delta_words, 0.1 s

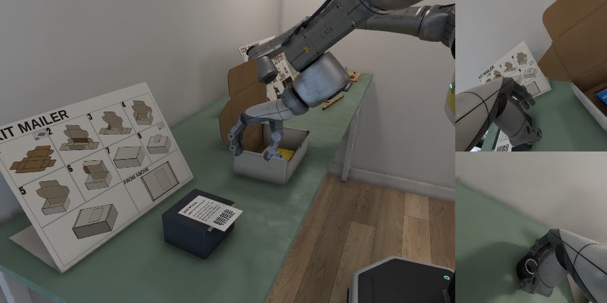R 47 483 1286, -1 100 1, -69 -2 72, 41, tips 14 20 134, 25 78 136, 7 78 135, -11 71 131. L 61 349 702, -14 99 5, 94 15 -29, 48, tips 13 -18 134, 25 -83 135, 7 -83 135, -12 -84 131. Base. Camera 1282, 0 45 89, 100 0 0

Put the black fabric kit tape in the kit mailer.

R up 1 close 15t501517497i499489498m500493498r500500500 L right 0 tipaway 0t500499500i500500500m500499500r500500500 B500500500
